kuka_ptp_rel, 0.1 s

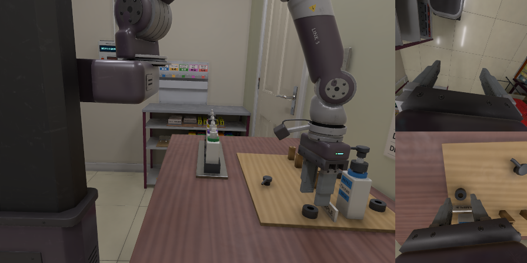R joints 111 45 39 73 0 24 -27, -85 -576 61, 0 0 -100, 99 11 0, 44. L joints 9 29 2 110 0 40 -9, 442 245 273, 0 0 -100, 0 100 0, 94. Torso joints 842. Base. Camera -554 -312 310, 97 -2 -25, -1 -100 4

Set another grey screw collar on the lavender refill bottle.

R: PTP_REL {A1 0.07, A2 0.70, A3 0.10, A4 -0.41, A5 -0.01, A6 -0.40, A7 -0.06}
